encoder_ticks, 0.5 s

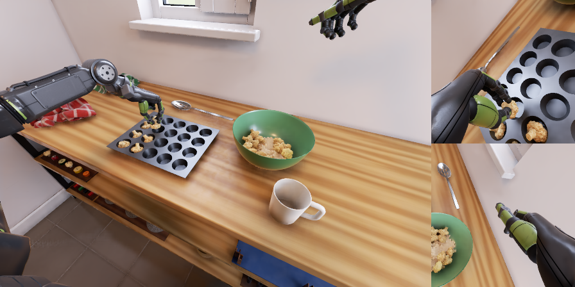R joints 121 17 -88 40 103 -84 -3, 622 -136 334, 0 -1 -100, 87 49 -1, 0, tips 64 96 80, 23 81 105, 5 84 111, -13 78 105, -32 69 91. L joints 102 65 -98 81 104 -58 -16, 560 375 68, -1 0 -100, -87 49 1, 5, tips 14 -37 124, 23 -56 125, 6 -59 124, -10 -43 56, -22 -42 51. Torso joints 281. Base. Head 15 42. Camera 104 23 436, 72 19 -67, 26 -97 0
3430,2246,1050,2503,3224,1098,2015,0,64,96,80,23,81,105,5,84,111,-13,78,105,-32,69,91,3207,2787,930,2970,3232,1389,1865,5,14,-37,124,23,-56,125,6,-59,124,-10,-43,56,-22,-42,51,281,0,0,2048,2218,2526

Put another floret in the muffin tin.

3430,2246,1050,2503,3224,1098,2015,0,64,95,79,23,81,105,5,84,111,-13,79,105,-32,69,91,3207,2784,930,2970,3231,1389,1868,0,14,-44,122,23,-54,124,6,-54,123,-11,-43,56,-21,-41,51,281,0,0,2048,2217,2526
